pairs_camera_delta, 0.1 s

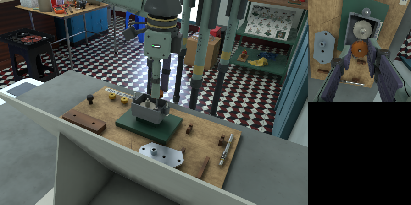R 9 -38 609, -5 83 55, 25 -52 81, 28. Camera 437, 5 -83 -55

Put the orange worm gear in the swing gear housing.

position x=+0 y=+4 z=+3 grip=-28
